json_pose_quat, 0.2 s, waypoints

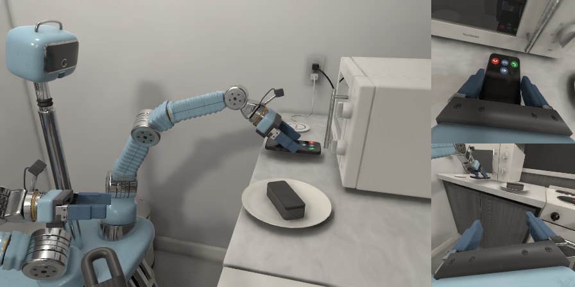R 316 -257 928, 89 44 -12, 45 -84 30, 94. L 718 148 961, 82 0 -57, 0 -100 -1, 79. Camera 720 -776 1335, -24 89 -39, 97 26 0
{"right": {"position": [0.316, -0.257, 0.928], "rotation": [0.049, -0.695, -0.280, -0.661], "gripper": 0.094}, "left": {"position": [0.718, 0.148, 0.961], "rotation": [0.002, -0.887, 0.002, -0.461], "gripper": 0.079}}

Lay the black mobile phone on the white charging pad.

{"right": {"rotation": [0.048, -0.694, -0.281, -0.661]}, "left": {"position": [0.718, 0.160, 0.962], "rotation": [0.002, -0.887, 0.001, -0.462], "gripper": 0.066}}
